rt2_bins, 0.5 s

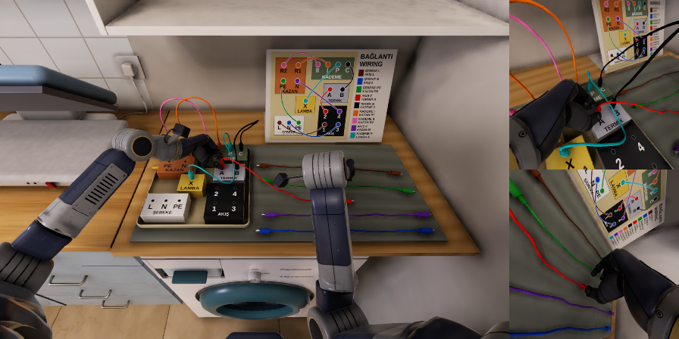R 482 -221 958, -7 -43 -90, 98 -18 1, 12, tips 15 28 124, 15 66 125, 6 44 74, -10 40 66, -22 39 60. L 568 103 972, -9 -60 -80, -98 17 -2, 0, tips 16 -38 123, 16 -58 125, 6 -45 63, -10 -43 56, -22 -42 51. Base. Head 0 48. Camera 112 1 1455, 67 0 -75, 0 -100 0

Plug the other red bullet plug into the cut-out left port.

0 126 110 130 110 133 139 223 128 128 128 128 128 128 128 128 128 128 128 128 128 128 128 128 128 128 128 128 128 255 127 129 129 128 128 128 128 128 128 128 128 128 128 128 128 128 128 128 128 128
